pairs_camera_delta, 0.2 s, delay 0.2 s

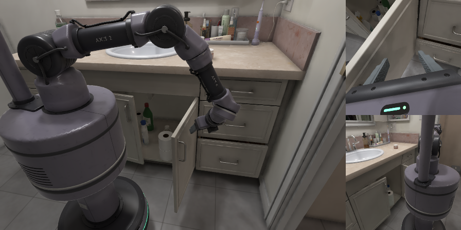R 128 63 872, -19 32 93, 94 -20 26, 79. Camera 1043, -3 -84 -55

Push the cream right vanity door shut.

position x=-51 y=-4 z=+9 rotation rx=+0.1 ry=+1.4 rz=+0.7
